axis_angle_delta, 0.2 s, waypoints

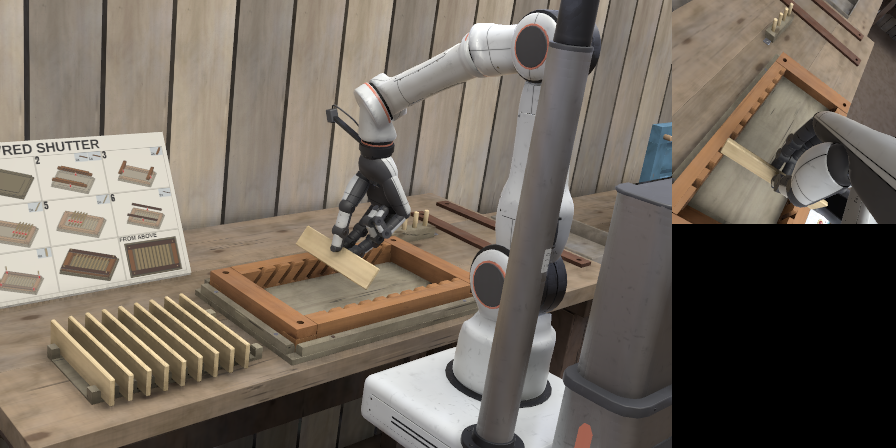R 479 -14 132, 4 52 -85, -2 -85 -52, 4, tips 22 53 176, 34 77 178, 9 78 178, -15 61 80, -31 59 73. Base. Camera -679 1062 725, 70 -63 -33, -64 -76 11

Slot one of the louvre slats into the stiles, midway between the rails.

position: 0.4 -5.5 -0.9; rotation: 0.94 -0.31 -0.16 3.2; gripper: 0.0; thumb: 0.1 1.0 -0.3; index: -0.1 -0.4 -0.2; middle: -0.1 -0.5 -0.2; ring: 0.0 0.1 0.0; little: 0.1 0.0 0.0
base: 0.0 0.0 0.0
